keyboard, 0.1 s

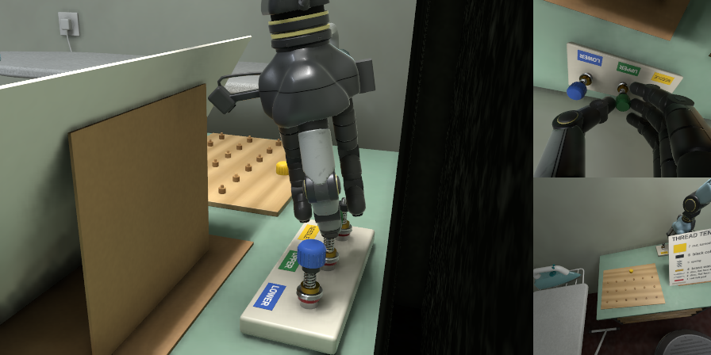R 72 220 521, 20 98 -2, 11 0 99, 23, tips 0 -23 175, 30 20 177, 0 23 178, -30 19 177. Camera 1077, 1 34 94, 100 -2 0

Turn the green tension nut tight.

> e9 x15
